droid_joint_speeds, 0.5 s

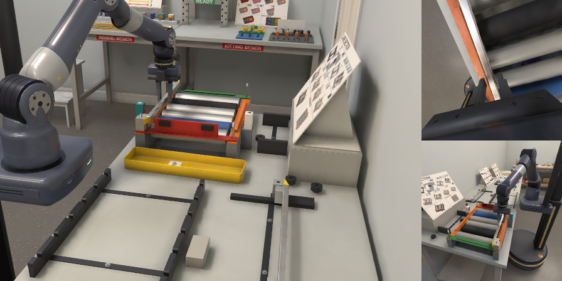R joints -67 54 60 0 65 -22, 282 529 120, 0 0 -100, 100 -1 0, 28. Torso joints 570. Base. Camera 701 -983 666, -14 90 -42, 98 17 3

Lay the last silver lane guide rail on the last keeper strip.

[0.24, -0.34, 0.27, 0.02, 0.01, 0.17, 0.75, 0.000, 0.000, 0.000, 0.000]
